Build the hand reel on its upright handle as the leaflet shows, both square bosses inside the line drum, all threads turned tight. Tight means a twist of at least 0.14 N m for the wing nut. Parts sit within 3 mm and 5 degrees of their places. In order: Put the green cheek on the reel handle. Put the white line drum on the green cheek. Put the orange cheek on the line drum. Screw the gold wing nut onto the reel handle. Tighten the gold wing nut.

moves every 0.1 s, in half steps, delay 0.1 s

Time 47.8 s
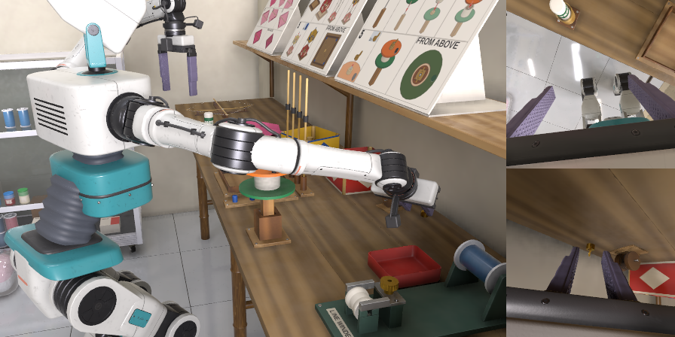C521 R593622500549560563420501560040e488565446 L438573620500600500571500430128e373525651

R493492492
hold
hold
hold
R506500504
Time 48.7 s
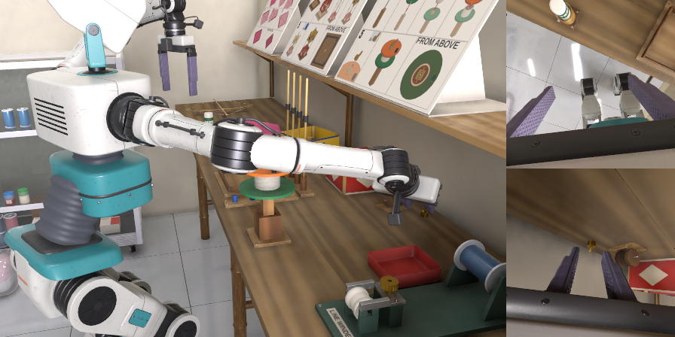C521 R594621500547560564419501559040e489566447 L438573620500600500571500430128e373525651

R503500501
hold
hold
R507508508
R513514519
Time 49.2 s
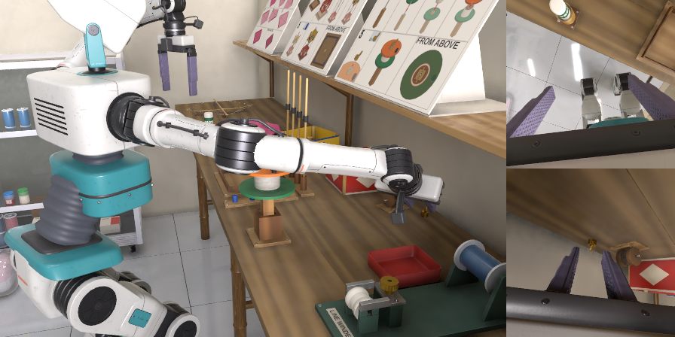C521 R595621501547560565419501558040e491567448 L438573620500600500571500430128e373525651

R519522529
R524526534
R524526532
R517524526498500501460
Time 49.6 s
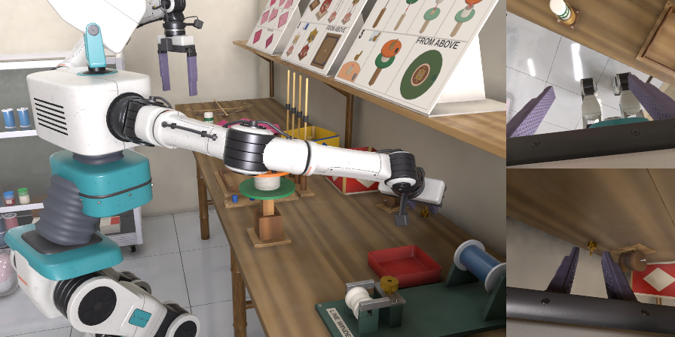C521 R600626508546560565418501558040e496570454 L438573620500600500571500430128e373525651

R511514513
R505506507
hold
hold
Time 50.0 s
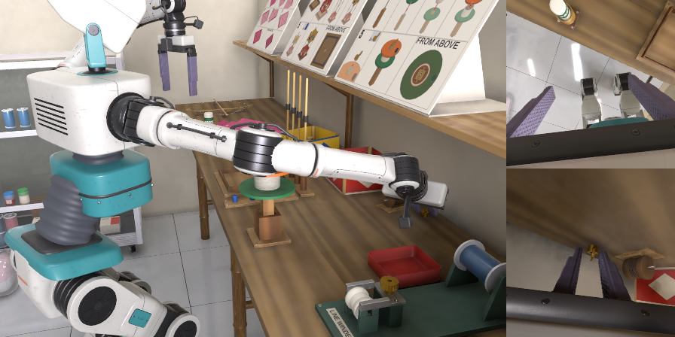C521 R602629510546561564419501558019e498571456 L438573620500600500571500430128e373525651

hold
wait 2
R497496497
R491490493
R486486490502500499500
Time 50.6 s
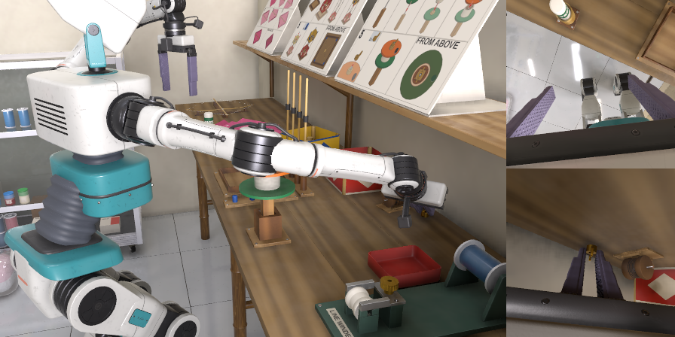C521 R601628510546561564419501558017e498570456 L438573620500600500571500430128e373525651

R479486488502498499500
R465484485502494499500
R451480481502492499500
R435476476502488499500e455484454
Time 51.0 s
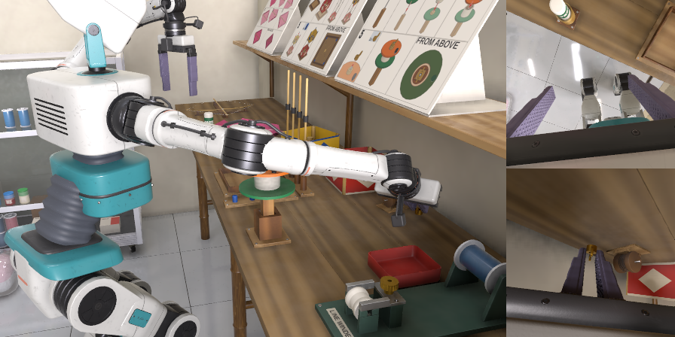C521 R595625507545560566417501556017e493568451 L438573620500600500571500430128e373525651

R419472473503484501500e442488450
R404462472503480501500e434480451
R393452472502476499500e433480453
R391442472502472499500e431480460
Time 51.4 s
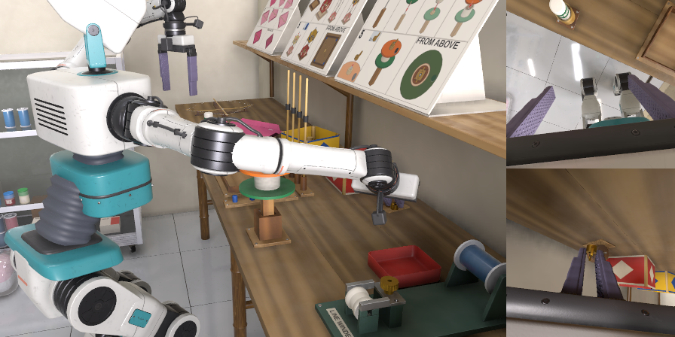C521 R576618501538559571411501546017e481564440 L438573619500600500571500430128e373525651

R393434474503470501500e436482469
R397426477501470502500e445482477
R398418480501468502500e449484482
R400416482501468502500e459486487
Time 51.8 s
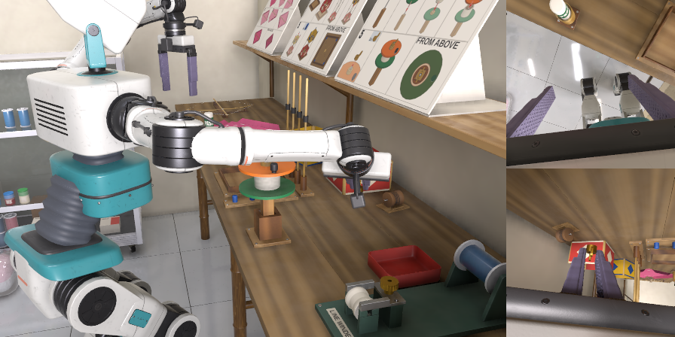C521 R553603495522559578404501527017e466559433 L438573620500600500571500430128e373525651

R402416481501468502500
R400418482499466503500
R397422483499466503500
R392432487499466503500
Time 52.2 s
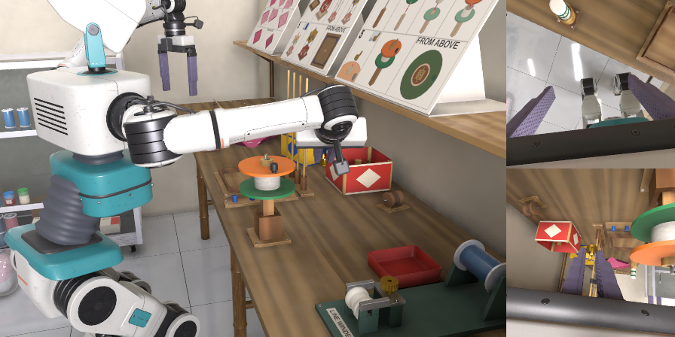C521 R532585492503560580400500504017e456556430 L438573620500600500571500430128e373525651

R388444488498466501500
R399466489498470501500
R415486492499476503500
R443502494501482502500
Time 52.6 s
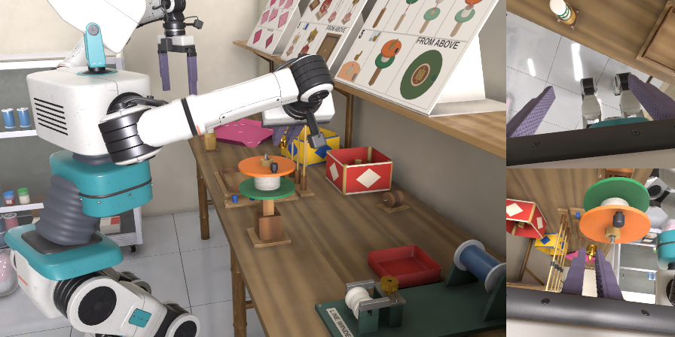C521 R509575489486561578402500482017e448554429 L438573620500600500571500430128e373525651

R469508496
R487508498501496502500
hold
hold
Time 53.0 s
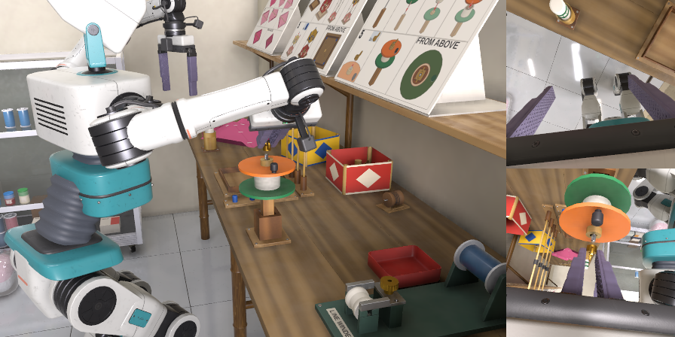C521 R503577489480561577403499476017e444555428 L438573619500600500571500430128e373525651

hold
R499506498
R499514498
R499518498
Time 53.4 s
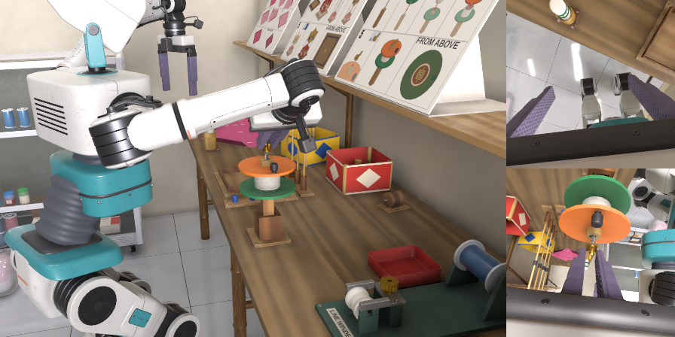C521 R503578488480561577403499476017e444555428 L438573620500600500571500430128e373525651

R499516498
R500510500
hold
hold
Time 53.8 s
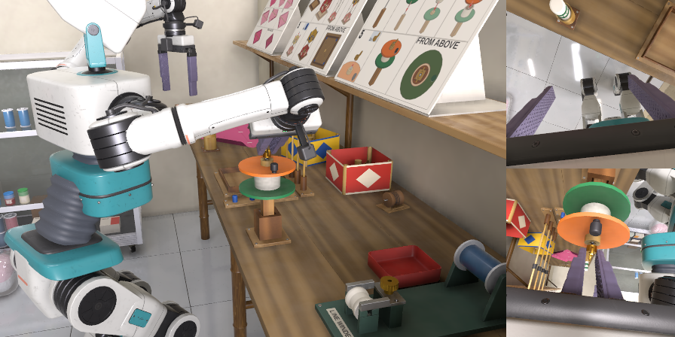C521 R503580488480561577403499476017e443556428 L438573620500600500571500430128e373525651

R500502500498500501535
hold
R500502500500500500500
R500500500
hold
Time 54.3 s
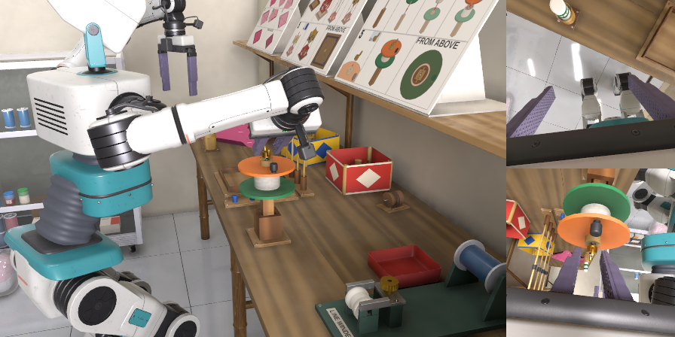C521 R503581488480561577403499476044e443556428 L438573620500600500571500430128e373525651

hold
hold
R500500500496494499500
R500500500493486498500
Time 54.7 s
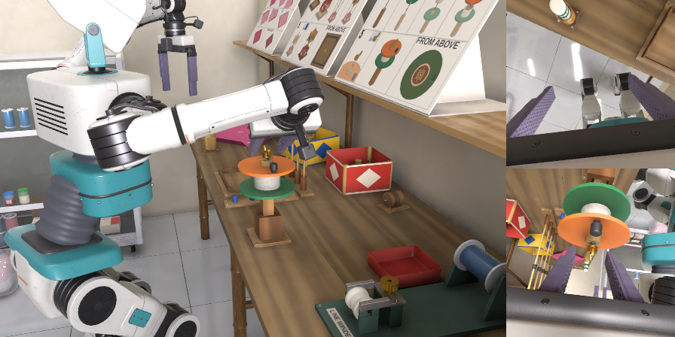C521 R503580488479562576403499474052e444556428 L438573619500600500571500430128e373525651

R500502500488476496500
R498502501480466492500
R498502501474454486500e560458521
R497502499473444482500e557438529
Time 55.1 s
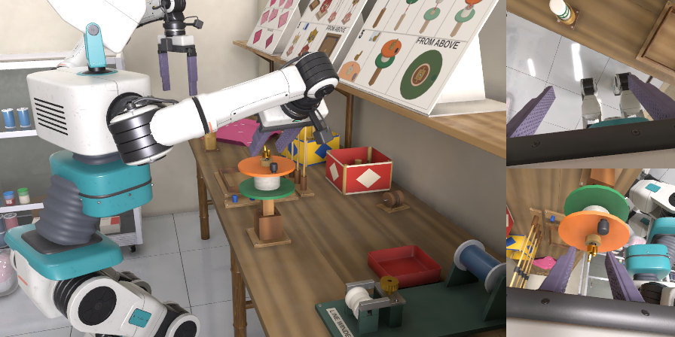C521 R502581488468571563411500455052e452554429 L438573619500600500571500430128e373525651

R497504499474440479500e545434533
R497504499474440475500e530436532
R499504496478440472500e513436531
R501502496481440469500e495436529
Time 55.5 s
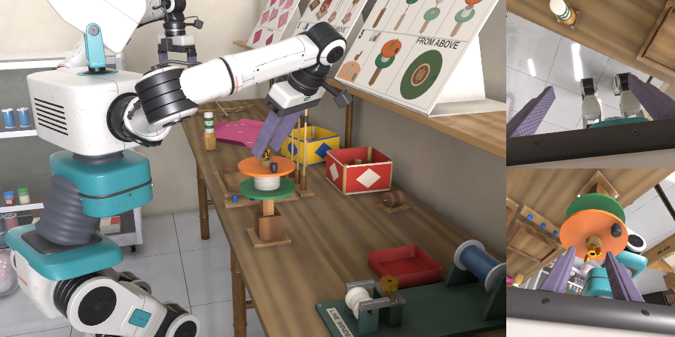C521 R502581488461587530440500420052e462540436 L438573620500600500571500430128e373525651

R501502496484440467500e479442524
R501504496488440466500e475468509
R502504495494440464500
R505504496498442465500
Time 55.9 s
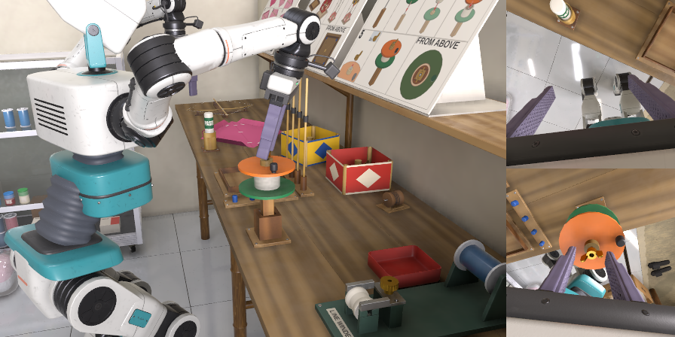C521 R502582487477597503482499402052e459529441 L438573620500600500571500430128e373525651

R504502499500450470500
R504502499502460476500e474524481
R504502499503474484500
R502500499501484491460
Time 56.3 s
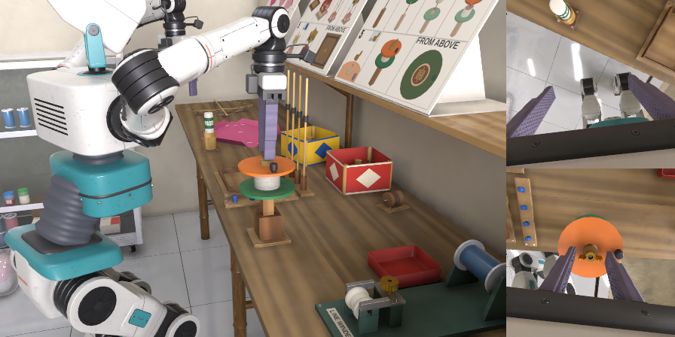C521 R503583486498600499517500401052e454534436 L438573620500600500571500430128e373525651

R500500500501492496460
R500500500500498500460
hold
R500500500500500500460
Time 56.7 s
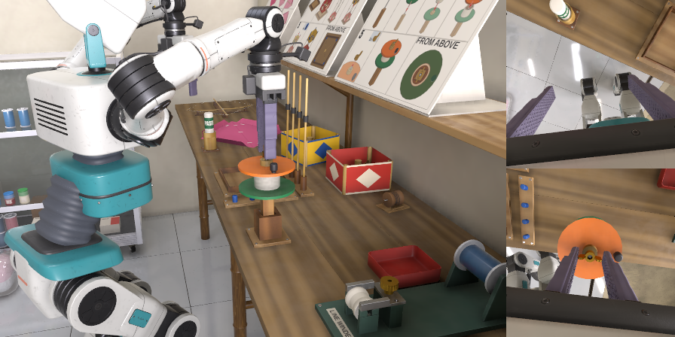C521 R503582486500600500522500403038e452536435 L438573620500600500571500430128e373525651

hold
hold
R500502500
R500504500
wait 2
R500504500500550500500
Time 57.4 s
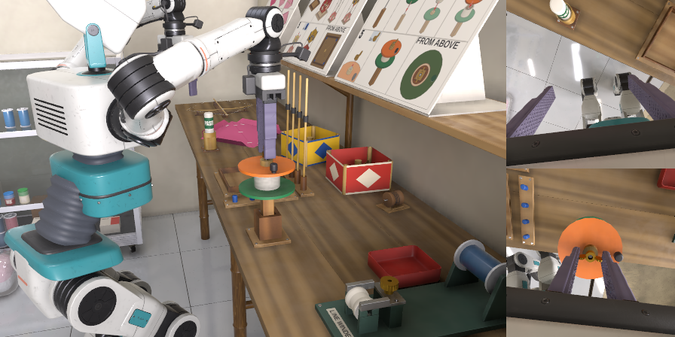C521 R503582486501600500522499403038e452536435 L438573620500600500571500430128e373525651

R500504500500600500500e466452518
R500504500502618499500e470460517
R500504500502620499500e489490504
R500504500502620499500e501504497
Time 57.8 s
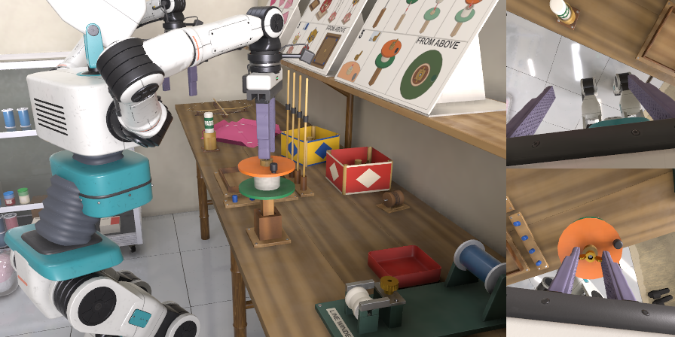C521 R503582486501600499464500407038e448529438 L438573620500600500571500430128e373525651

R500504500502620499500e501504497
R501504502502620499500e497502499
R501504502502620499500e496500501
R503504501501620497500e496500499
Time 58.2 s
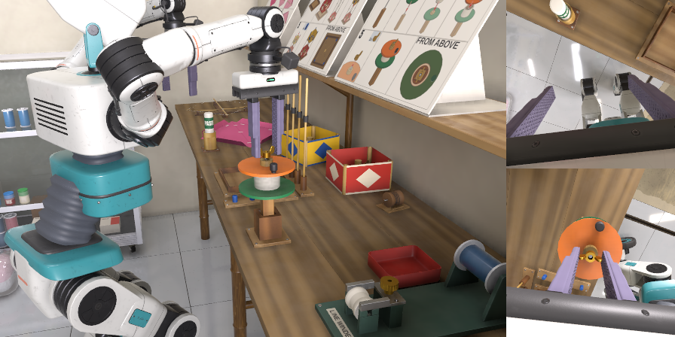C521 R503583486500600499405500470038e448529438 L438573620500600500571500430128e373525651

R503504501501620497500e496500499
R503504501501618497500e497500499
R502504499499610498500e501506496
R502504499499570498500e502510495
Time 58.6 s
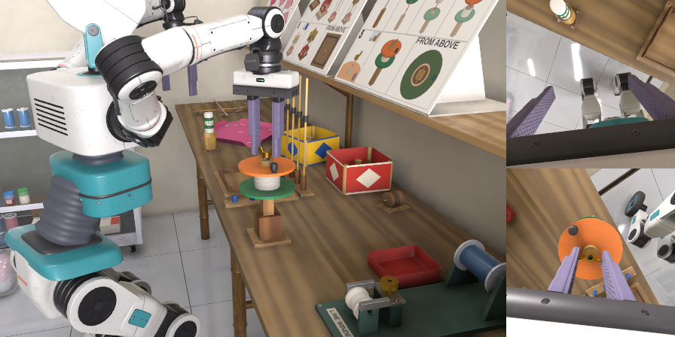C521 R503583486500600500423500564038e448529438 L438573620500600500571500430128e373525651

R502504499499526498500
hold
hold
R500500500500500500500
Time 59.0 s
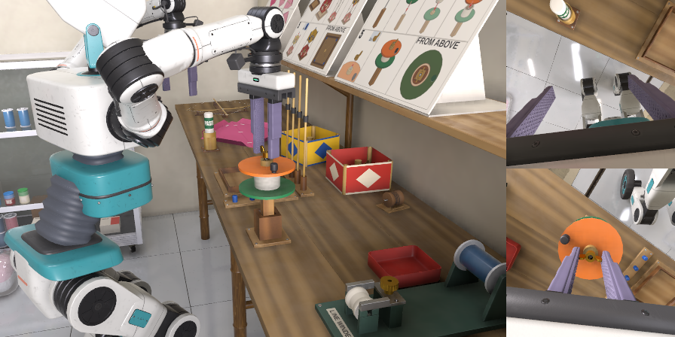C521 R503583486500600500438500578038e448530437 L438573620500600500571500430128e373525651

hold
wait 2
R502500499500500500510
R500500500500500500509
R500500500
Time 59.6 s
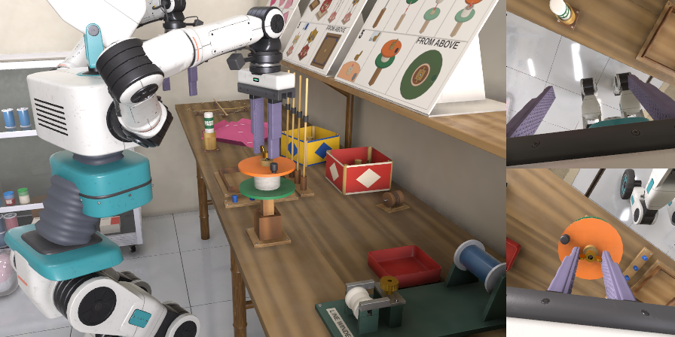C521 R503583486500600500438500578038e448530437 L438573620500600500571500430128e373525651

hold
hold
hold
hold
R491498493
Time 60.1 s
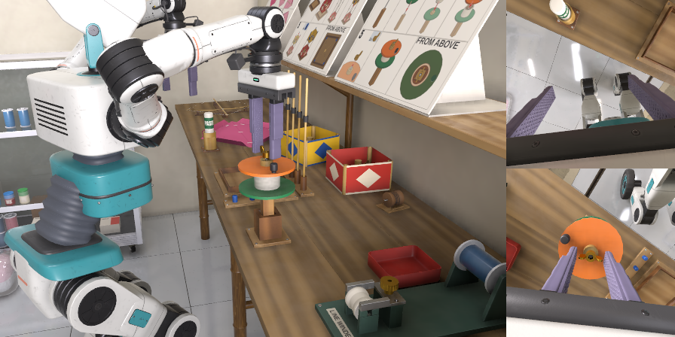C521 R503583486500600500438500578047e448530437 L438573620500600500571500430128e373525651

R480496484499500498500
R470496487e476518487
R468498499e491526486
R471502514e501518491
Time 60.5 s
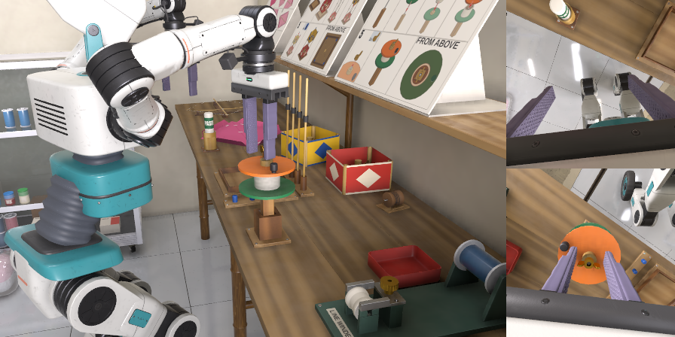C521 R498582484501600500438501578047e443534435 L438573619500600500571500430128e373525651

R473502526
R480500534501496502500
R488500540501492502500
R506500542500490500500
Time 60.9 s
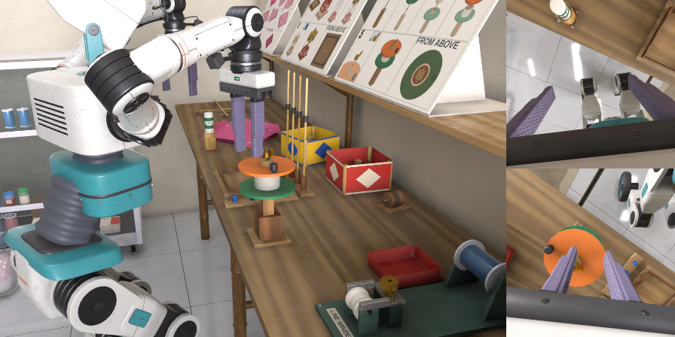C521 R493582489501600500437501578047e444534435 L438573620500600500571500430128e373525651

R524500538500488500500
R538500525500488500500
R545500508502488499500e530492513
R537500485502488499500e510500505
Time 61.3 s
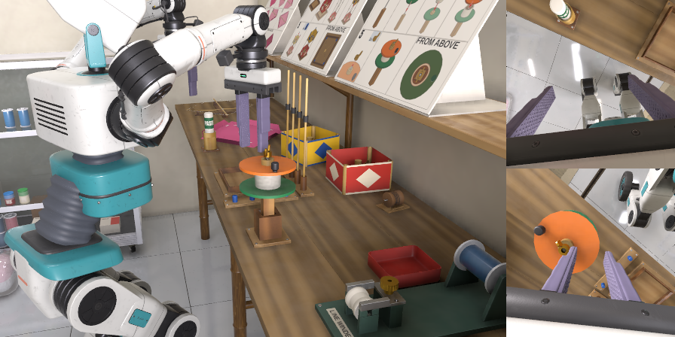C521 R498582497501600499431501572047e454531438 L438573620500600500571500430128e373525651

R528500465500488500500e495512493
R506500456500488500500e480520484
R482500453500488500500e461522480
R465500461499488498500
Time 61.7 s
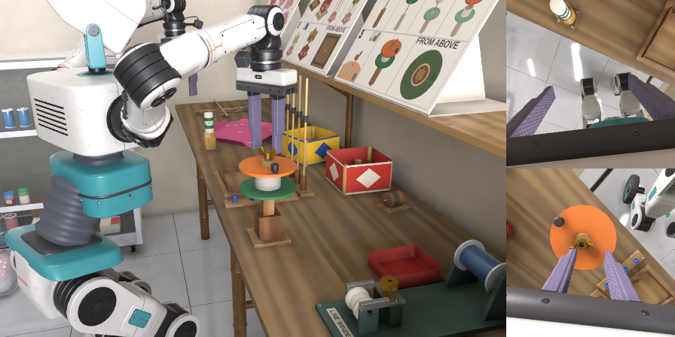C521 R503582491500600500424500565047e454533437 L438573620500600500571500430128e373525651

R458500470497488499500
R458500494498488501500
R459500516501488502500
R478500533500488500500
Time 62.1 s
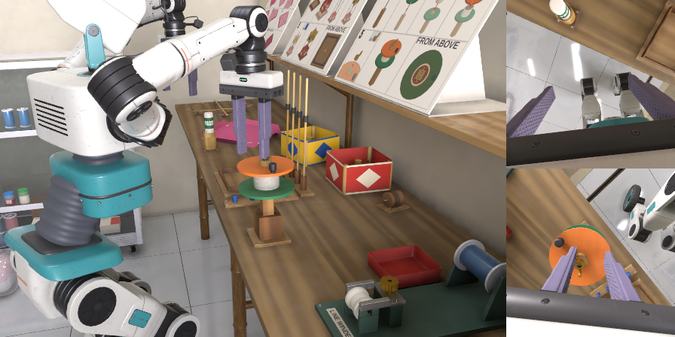C521 R495582485501600500419501558047e444537434 L438573619500600500571500430128e373525651

R500500542500488500500
R520500544501488502500
R530500538501488502500
R538500517500488500500
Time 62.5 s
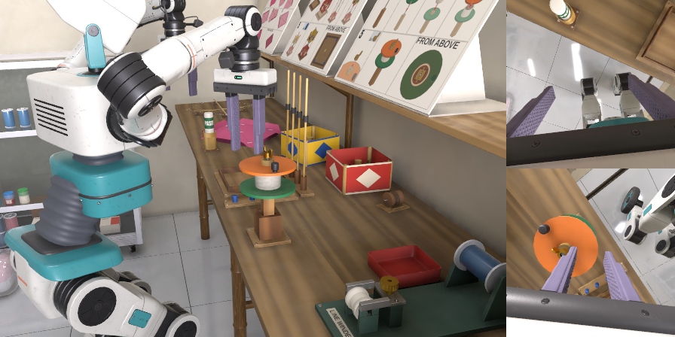C521 R494582493501600499414501550047e450535435 L438573620500600500571500430128e373525651

R542500492500488500500
R530500471502490499500
R512500456502488499500
R493500449499488498500
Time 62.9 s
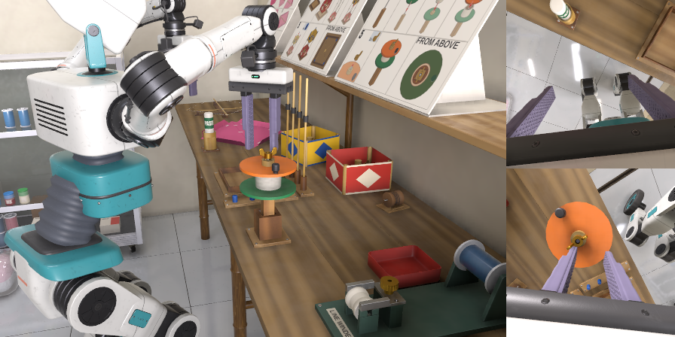C521 R501582493500600500410500543047e456536436 L438573620500600500571500430128e373525651

R480500450497488499500
R467500465498488501500
R457500487500490500500
R459500510498490501500
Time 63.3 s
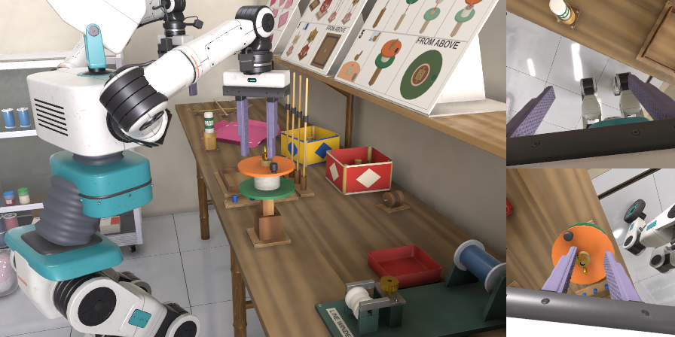C521 R497582483501600500406501534047e448541432 L438573619500600500571500430128e373525651

R470500529498488501500
R487500543501488502500
R506500549503488501500
R524500538501488502500e538474517
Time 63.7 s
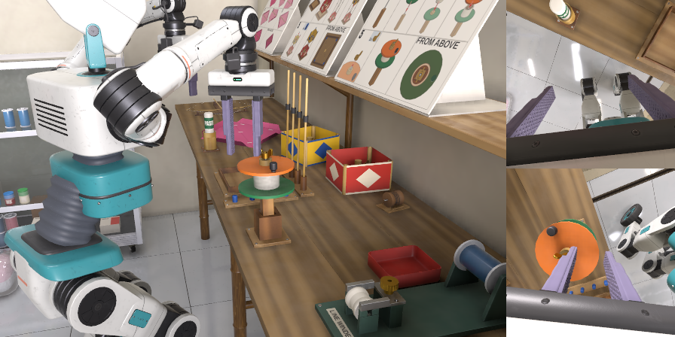C521 R491582488501600500403501526047e448541432 L438573619500600500571500430128e373525651

R538500523500488500500e524466519
R540500499500488500500e505472513
R536500477502488499500e497494503
R524500460502488499500e486514490
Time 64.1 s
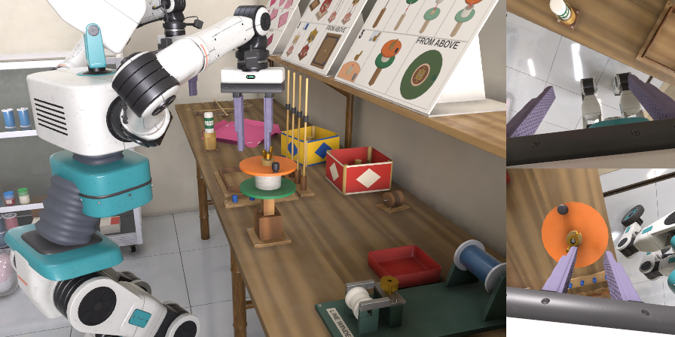C521 R498582493500600499401500517047e454535436 L438573620500600500571500430128e373525651

R508500449499488498500e474520486
R489500449499488498500
R473500459500488500500
R461500480498488501500
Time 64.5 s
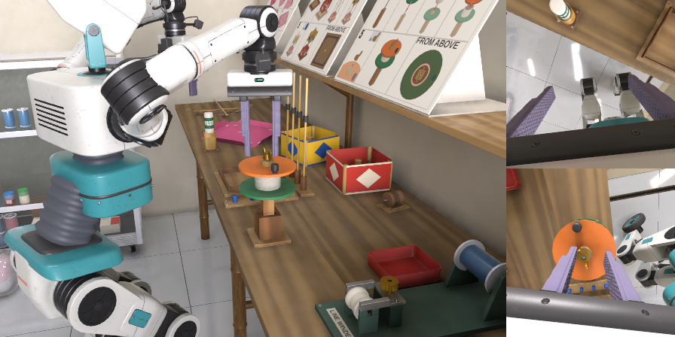C521 R500582483501600500400501507047e448539433 L438573620500600500571500430128e373525651

R456500502498490501500
R466500524498490501500
R482500540500488500500
R501500544500488500500
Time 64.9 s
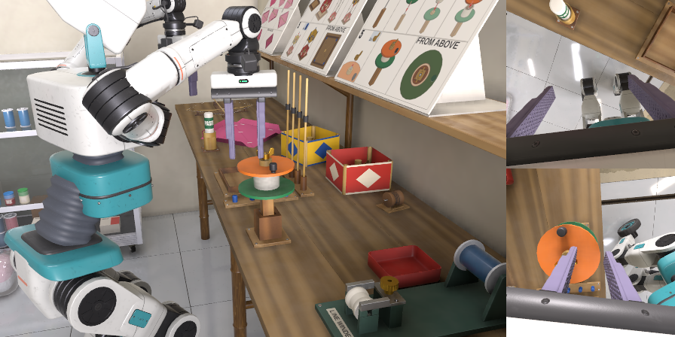C521 R492582483501600500400501499047e443541432 L438573619500600500571500430128e373525651

R511500545501488502500
R529500530501488502500
R543500508502488499500e529488511
R538500482502488499500e496486506
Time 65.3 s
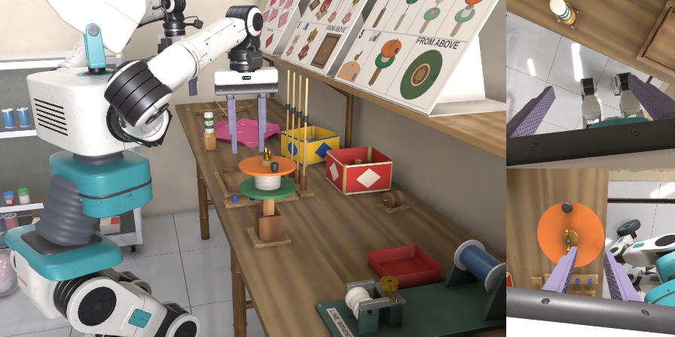C521 R494582491500600499401500490047e452538434 L438573620500600500571500430128e373525651

R525500462500488500500e480498496
R510500469500492500500e485506494
R504500486
R501500496
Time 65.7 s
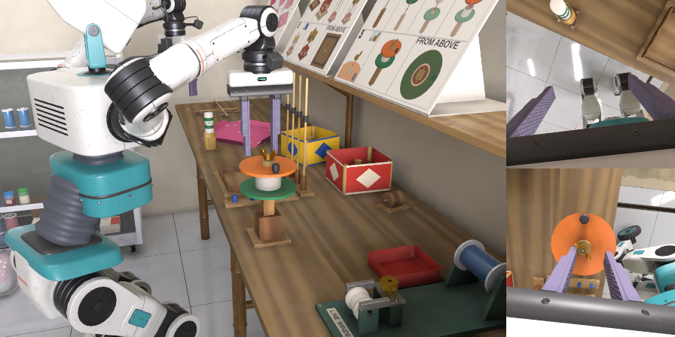C521 R500582486500600500402500482047e451538434 L438573620500600500571500430128e373525651

hold
hold
R502500499500496500500
R504500501500490500500
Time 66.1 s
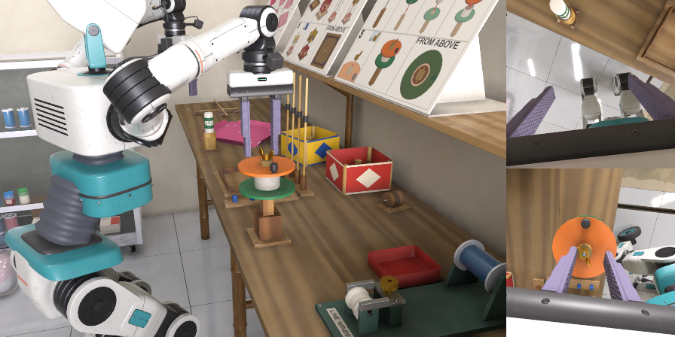C521 R500582486500600500402500481047e451538434 L438573620500600500571500430128e373525651

R507502502500482500500
R510502503500476500500e507498502
R511504502500474500500e500486506
R511504502500474500500e501492504
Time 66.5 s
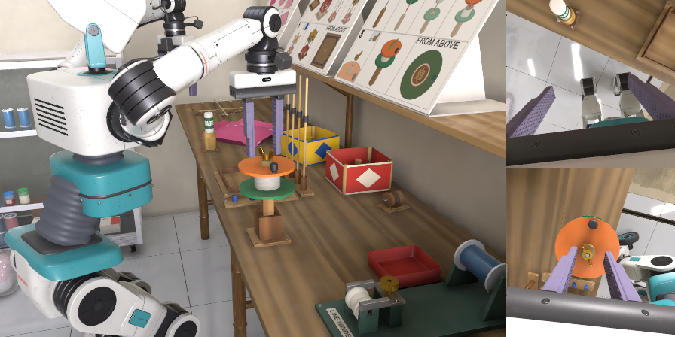C521 R502583486500600500406500465047e452537435 L438573620500600500571500430128e373525651

R507504502500480500500
R503504501499488498500
R500502500499494498500
hold
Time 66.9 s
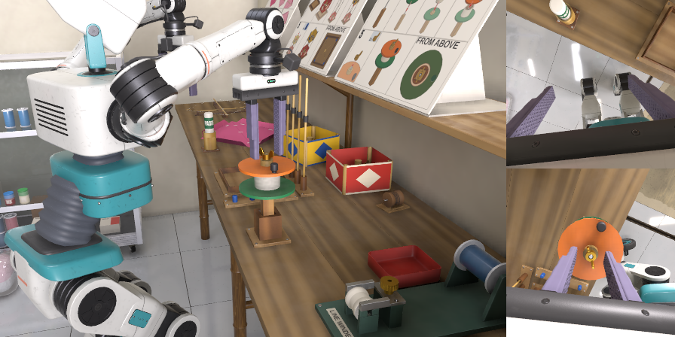C521 R503583486501600500411501455047e453538435 L438573620500600500571500430128e373525651

hold
R500500500500500500460
R500500500500500500460
R500500500500500500460
hold
R500500500500500500460
R500500500500500500478
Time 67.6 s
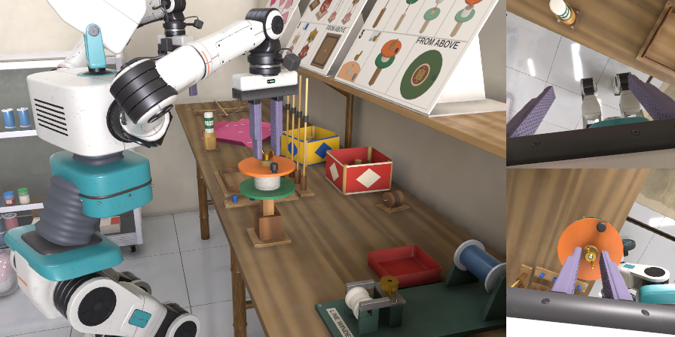C521 R503583486501600499411500455022e453538435 L438573620500600500571500430128e373525651

hold
hold
R500500500500504500500
R500500500500526500500
R500500500500550500500
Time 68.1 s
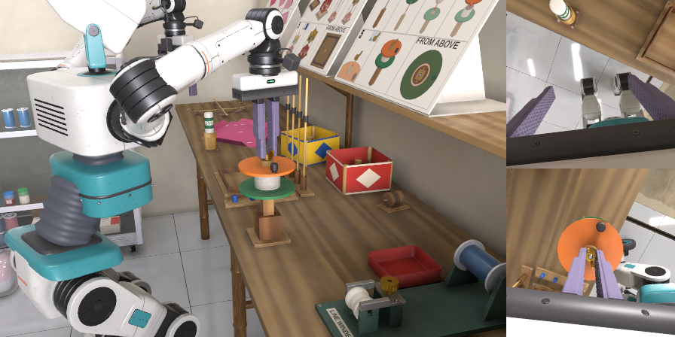C521 R503583486501600499407500462016e452537435 L438573619500600500571500430128e373525651

R500500500500560500500
R500500500502556499500
R500500500502534499500
R501500502500512500500
